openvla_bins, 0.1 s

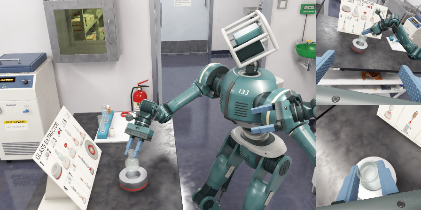R -110 202 1301, -33 92 -19, -85 -20 48, 30. L 337 53 1094, -89 21 40, 24 -53 82, 110. Base. Camera 887, -3 -90 -43

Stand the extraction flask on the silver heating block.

128 130 128 127 128 128 0 128 128 128 128 128 128 255 128 128 128
